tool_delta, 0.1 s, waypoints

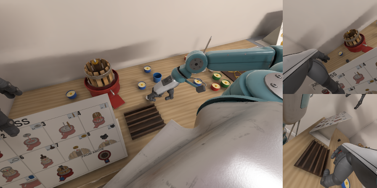R 87 433 305, 0 100 1, -99 0 -14, 26, tips 17 18 106, 16 75 108, 6 43 74. L -288 221 131, 0 100 -1, 55 0 -83, 96, tips 15 12 123, 21 -106 124, 4 -106 125. Base. Head -43 52. Camera 1406, 0 78 62, 100 0 0

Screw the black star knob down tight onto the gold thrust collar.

R523381531500501507501t499499500i500500500m500500500 L500500500500499499500 B501500500 E505498
